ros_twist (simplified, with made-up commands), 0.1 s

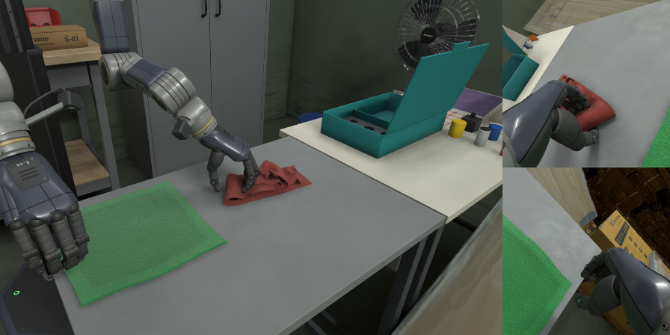R 641 -127 913, -1 0 -100, 99 12 -1, 30, tips 15 24 124, 21 69 125, 4 69 125, -12 70 122, -28 72 109. L 584 225 840, 1 0 -100, -66 -76 -1, 42, tips 14 -18 124, 21 -74 125, 4 -76 124, -13 -77 121, -28 -79 109. Base. Camera 1084 -205 1262, -62 61 -49, 68 73 3

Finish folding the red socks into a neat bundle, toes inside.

right_twist: {linear: {x: 0.003, y: 0.000, z: -0.002}, angular: {x: 0.00, y: 0.00, z: 0.00}}
right_gripper: {position: 0.029}
right_thumb: {thumb_x: 0.000, thumb_y: 0.000, thumb_z: 0.000}
right_index: {index_x: 0.000, index_y: 0.000, index_z: 0.000}
right_middle: {middle_x: 0.000, middle_y: 0.000, middle_z: 0.000}
right_ring: {ring_x: 0.000, ring_y: 0.000, ring_z: 0.000}
right_little: {little_x: 0.000, little_y: 0.000, little_z: 0.000}
left_twist: {linear: {x: 0.000, y: 0.000, z: 0.000}, angular: {x: 0.00, y: 0.00, z: 0.00}}
left_gripper: {position: 0.047}
left_thumb: {thumb_x: 0.000, thumb_y: 0.000, thumb_z: 0.000}
left_index: {index_x: 0.000, index_y: 0.000, index_z: 0.000}
left_middle: {middle_x: 0.000, middle_y: 0.000, middle_z: 0.000}
left_ring: {ring_x: 0.000, ring_y: 0.000, ring_z: 0.000}
left_little: {little_x: 0.000, little_y: 0.000, little_z: 0.000}
cmd_vel: {linear: {x: 0.000, y: 0.000}, angular: {z: 0.00}}
